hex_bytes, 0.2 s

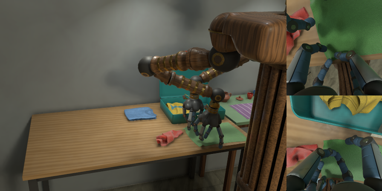R 336 824 1622, -1 100 -2, 94 0 -35, 0, tips 0 -3 174, 60 1 178, 0 12 180, -70 0 179. L 386 826 1448, -13 99 9, 66 2 75, 16, tips 0 13 178, 45 0 179, 0 -23 177, -107 0 178. Base. Camera 872, 1 37 93, 100 -3 0

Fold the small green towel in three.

800800800800800800FFF800800800800800800800800800800800800800800800800800800E0B8008008008008008008007CF7F77D78007F3800800800
